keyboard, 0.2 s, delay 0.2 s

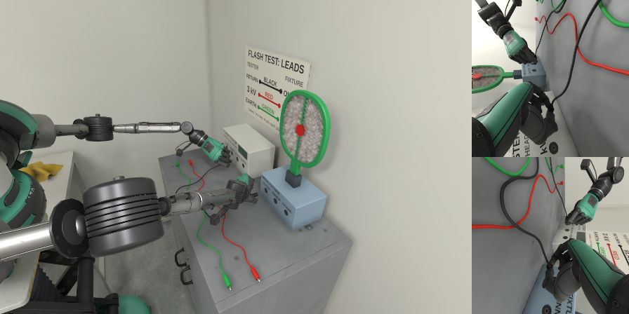R 64 565 622, 65 69 33, -46 0 89, 3, tips 18 34 107, 18 58 108, 6 45 62, -10 43 56, -22 42 51. L -31 563 828, 65 69 32, -45 1 89, 3, tips 17 -34 106, 18 -58 108, 6 -45 62, -10 -44 55, -22 -43 51. Base. Camera 1507, 0 54 84, 100 0 0

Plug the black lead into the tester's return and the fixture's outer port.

R> d7 r1 w3 x3 L> d6 w4 x3
